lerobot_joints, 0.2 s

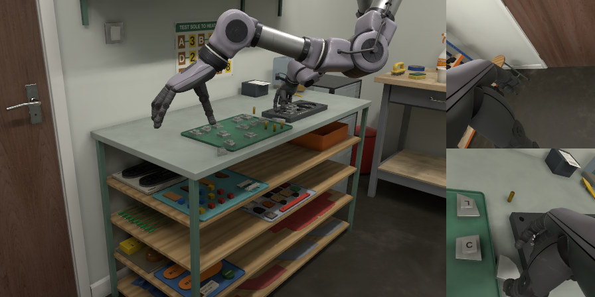R joints -34 20 94 -18 -54 109, 207 -472 914, 14 13 -98, 12 -99 -11, 30, tips 15 15 124, 23 77 125, 5 43 74, -11 40 66, -27 37 60. L joints 22 22 85 23 -70 -2, 593 425 1133, 0 0 -100, -100 0 0, 96, tips 15 12 123, 26 -105 124, 5 -106 125, -16 -106 122, -40 -102 103. Torso joints 727. Base. Camera 556 1290 1389, -5 -94 -35, -100 5 1
{"right_j1.pos": -34.4, "right_j2.pos": 20.3, "right_j3.pos": 93.5, "right_j4.pos": -18.3, "right_j5.pos": -54.3, "right_j6.pos": 109.4, "right_grip.pos": 31, "right_thumb_x.pos": 14.9, "right_thumb_y.pos": 15.4, "right_thumb_z.pos": 124.5, "right_index_x.pos": 23.2, "right_index_y.pos": 77.2, "right_index_z.pos": 125.3, "right_middle_x.pos": 5.0, "right_middle_y.pos": 43.5, "right_middle_z.pos": 74.4, "right_ring_x.pos": -11.3, "right_ring_y.pos": 40.2, "right_ring_z.pos": 65.9, "right_little_x.pos": -27.0, "right_little_y.pos": 37.2, "right_little_z.pos": 59.7, "left_j1.pos": 22.0, "left_j2.pos": 22.5, "left_j3.pos": 84.7, "left_j4.pos": 23.1, "left_j5.pos": -70.1, "left_j6.pos": -2.2, "left_grip.pos": 100, "left_thumb_x.pos": 15.0, "left_thumb_y.pos": 12.0, "left_thumb_z.pos": 123.1, "left_index_x.pos": 25.9, "left_index_y.pos": -105.4, "left_index_z.pos": 124.4, "left_middle_x.pos": 5.0, "left_middle_y.pos": -106.2, "left_middle_z.pos": 125.3, "left_ring_x.pos": -16.1, "left_ring_y.pos": -106.3, "left_ring_z.pos": 121.7, "left_little_x.pos": -39.7, "left_little_y.pos": -102.0, "left_little_z.pos": 103.2, "t1.pos": 726.7, "forward.pos": 0.0, "left.pos": 0.0, "turn_left.pos": 0.0}

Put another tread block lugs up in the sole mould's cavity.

{"right_j1.pos": -32.1, "right_j2.pos": 18.5, "right_j3.pos": 88.0, "right_j4.pos": -20.8, "right_j5.pos": -50.8, "right_j6.pos": 110.3, "right_grip.pos": 31, "right_thumb_x.pos": 14.6, "right_thumb_y.pos": 15.7, "right_thumb_z.pos": 124.5, "right_index_x.pos": 23.2, "right_index_y.pos": 76.9, "right_index_z.pos": 125.3, "right_middle_x.pos": 5.0, "right_middle_y.pos": 43.9, "right_middle_z.pos": 74.0, "right_ring_x.pos": -11.7, "right_ring_y.pos": 40.1, "right_ring_z.pos": 66.0, "right_little_x.pos": -26.7, "right_little_y.pos": 37.1, "right_little_z.pos": 59.6, "left_j1.pos": 22.0, "left_j2.pos": 22.5, "left_j3.pos": 84.7, "left_j4.pos": 23.1, "left_j5.pos": -70.1, "left_j6.pos": -2.2, "left_grip.pos": 100, "left_thumb_x.pos": 15.0, "left_thumb_y.pos": 11.9, "left_thumb_z.pos": 123.1, "left_index_x.pos": 25.9, "left_index_y.pos": -105.4, "left_index_z.pos": 124.4, "left_middle_x.pos": 5.0, "left_middle_y.pos": -106.2, "left_middle_z.pos": 125.3, "left_ring_x.pos": -16.1, "left_ring_y.pos": -106.3, "left_ring_z.pos": 121.7, "left_little_x.pos": -39.7, "left_little_y.pos": -102.0, "left_little_z.pos": 103.2, "t1.pos": 726.7, "forward.pos": 0.0, "left.pos": 0.0, "turn_left.pos": 0.0}
